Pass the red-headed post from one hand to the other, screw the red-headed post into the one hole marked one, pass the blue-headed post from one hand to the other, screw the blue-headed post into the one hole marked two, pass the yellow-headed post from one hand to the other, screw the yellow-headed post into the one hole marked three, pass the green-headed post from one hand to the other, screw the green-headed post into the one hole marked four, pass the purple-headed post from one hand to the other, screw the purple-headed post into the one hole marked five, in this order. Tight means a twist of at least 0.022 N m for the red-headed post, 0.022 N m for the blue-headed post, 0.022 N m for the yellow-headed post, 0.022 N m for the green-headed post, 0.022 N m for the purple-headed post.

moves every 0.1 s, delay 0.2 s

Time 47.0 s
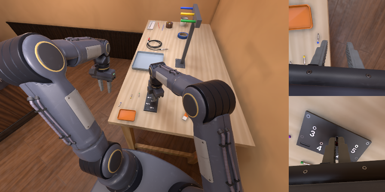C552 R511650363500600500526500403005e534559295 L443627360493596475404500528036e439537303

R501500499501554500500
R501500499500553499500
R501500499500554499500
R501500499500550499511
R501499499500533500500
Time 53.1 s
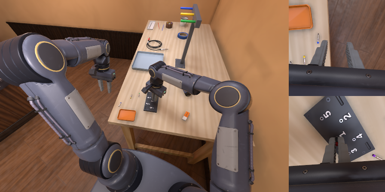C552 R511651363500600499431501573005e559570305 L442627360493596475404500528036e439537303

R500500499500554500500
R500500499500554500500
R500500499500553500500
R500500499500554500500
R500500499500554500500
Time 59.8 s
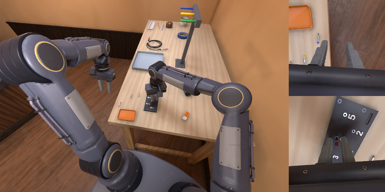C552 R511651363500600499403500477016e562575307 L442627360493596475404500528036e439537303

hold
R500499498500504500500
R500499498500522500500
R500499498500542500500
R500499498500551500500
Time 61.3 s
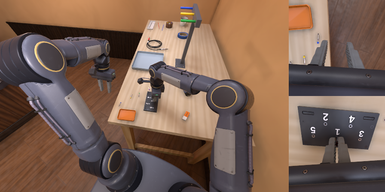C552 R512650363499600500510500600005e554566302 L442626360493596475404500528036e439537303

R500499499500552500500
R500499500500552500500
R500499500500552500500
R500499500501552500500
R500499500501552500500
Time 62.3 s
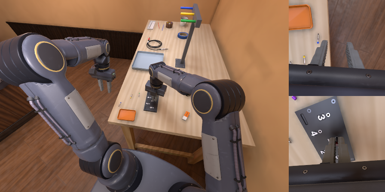C552 R511650363500600500587500451005e540560297 L442626360493596475404500528036e439537303

R501499499500552500500
R501499499500552500500
R501499499500553500500
R501499499500553499500
R501499499500548499511
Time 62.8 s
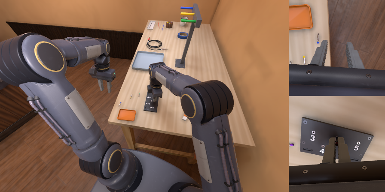C552 R511650363500600500507500400005e532560294 L443626360493596475404500528036e439537303

R501499499501530500500
R501499499501511500500
hold
hold
hold
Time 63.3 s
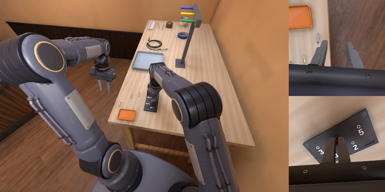C552 R512650363500600500443500418009e527560293 L443626360493596475404500528036e439537303

hold
hold
R500500499500478500500
R500500499500455500500
R501499499500446500500
R501499498500448500500
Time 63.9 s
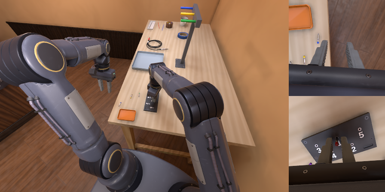C552 R512651363501600500463500407016e527560293 L443626360493596475404500528036e439537303

R501499499500448500500
R500499499500447500500
R500499499500446500500
R501499499500448500500
R501499499500448500500
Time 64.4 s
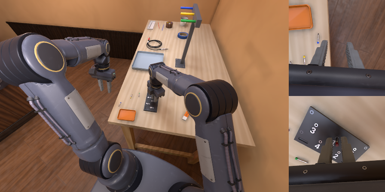C552 R512650363501600500558500418016e535560295 L443626360493596475404500528036e439537303

R500499499500447500500
R500499499500448500500
R500499499500447500500
R500499498500447500500
R500500498500448500500
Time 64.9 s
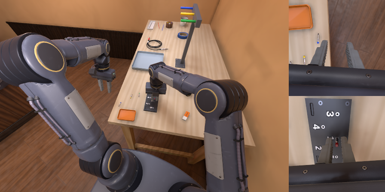C552 R511650363500600501600500504016e543561298 L442626360493596475404500528036e439537303

R501500499500447500500
R501499499500451500500
R500499499500470500500
hold
R500499499500499500500
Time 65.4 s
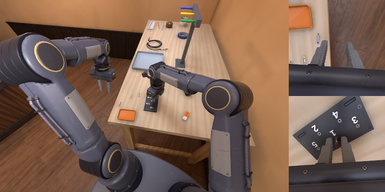C552 R512650363499600500557500582016e550563300 L442626360493596475404500528036e439537303

R501499499500500500484
hold
hold
hold
hold
hold
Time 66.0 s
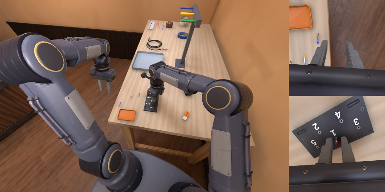C552 R512650363500600500553500585011e551564301 L442626360493596475404500528036e439537303

R500499499500503500500
R500499499500517500500
R500499499500533500500
R500499499500540500500
R501499499500542500500e493497498
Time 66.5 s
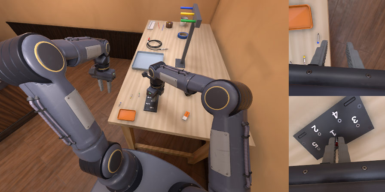C552 R511650363500600500567500574005e550563300 L442626360493596475404500528036e439537303

R501499499501542500500
R501499499501542500500
R500499499500542500500
R501499499500539500500
R500499499500524500500
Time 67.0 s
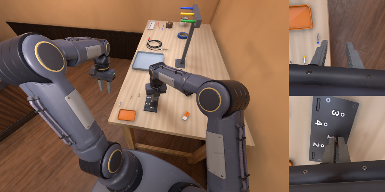C552 R511651363500600501600500504005e545561299 L442627360493596475404500528036e439537303

hold
hold
hold
R500499498500500500511
hold
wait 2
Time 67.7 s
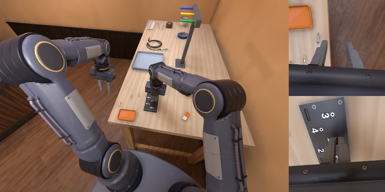C552 R511651363500600500597500475005e542561298 L442627360493596475404500528036e439537303

R501499499
hold
R501493499
R500482499
R499473498501500502500
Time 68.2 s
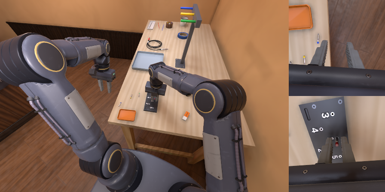C552 R512651363500600500597500475016e542561298 L442627360493596475404500528036e439537303

R499470497502500505500
R498473495503500509500 L507504497
R496475494503500513500 L519515494
R494476493504500517500 L528524491
R494476492505500518500 L531528491
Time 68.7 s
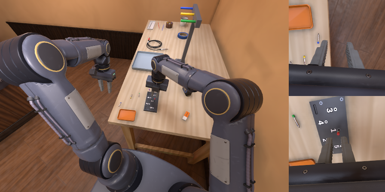C552 R511638362493600503597507476016e547555293 L443627359493596475404500528036e439537303

R494476492505500518500 L525529493
R494477492504500518500 L515528495
R495479493503500515500 L508524497
R497485495503500511500 L503516498
R498491496502500507500 L500509498
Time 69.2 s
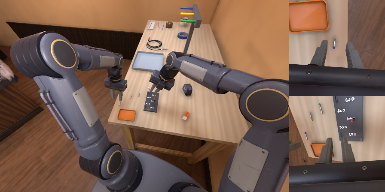C552 R507625359461592511589540477016e562548285 L456643356492596475404500528036e443539310

hold
L500500499
hold
hold
hold
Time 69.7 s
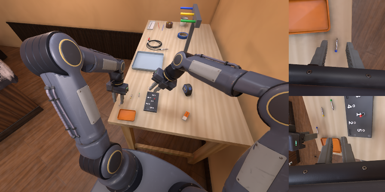C552 R506621358452586513584550479016e567547282 L457648356493596475404500528036e444541313

R500499499 L500507497500500500484
L499515495
L499517494501499500500
L499514495
L499509496
L500504497
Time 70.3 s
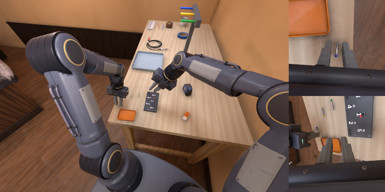C552 R506621358452587513584550479016e567547282 L456654354493597475404500527020e445542315

L501501498
hold
hold
L500499499500500500480
hold
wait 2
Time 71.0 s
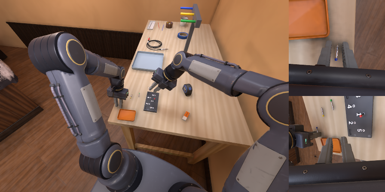C552 R506621358452587513584550479016e567547282 L456656354493597475404500527020e445542316

hold
hold
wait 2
L500484499
L501469499500501499500
L503465499500503498500
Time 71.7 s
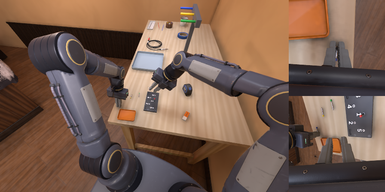C552 R506621358452587513584550479016e567547282 L456656354493597475404500527005e445542316

L505472500500505496500
L509483501500509492500
L512493501500512489500
L513496502501514488500
L514497502501515488500
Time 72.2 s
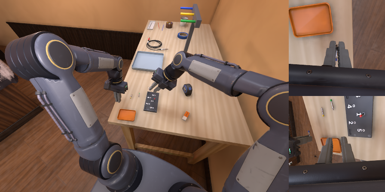C552 R506621358452587513584550479016e567547282 L458642354498597476406507535005e442539308

L514498501502515487500
L513498501502514487500
L513497501503514488500
L514497501503514488500
L514497501504514488500
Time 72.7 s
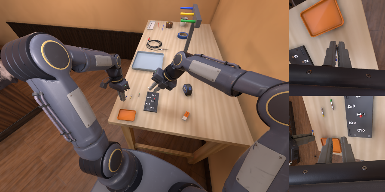C552 R506621358452587513584550479016e567547282 L465641356514596477423525559005e439539307

L513497501504513488500
L513497501505513488500
L513496501506514488500
L513496501506514488500
L514497502506513488500
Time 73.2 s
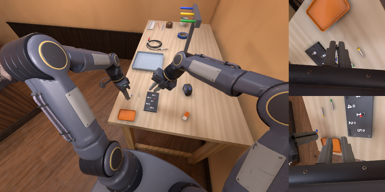C552 R506621358452587513584550479016e567547282 L473640357530593478448535578005e438540308

L514497502506513488500
L513496501507513488500
L513496501508513488500
L513496501508512488500
L513496501508512488500
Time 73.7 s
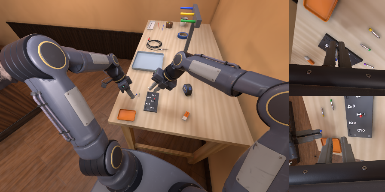C552 R506621358452587513584550479016e567547282 L480638358545587479478533592005e436541309

L513496501509512488500
L513496502510511489500
R499500499 L513496501510511489500
R489504501 L513496501510511489500
R480509504 L512496501509510489500
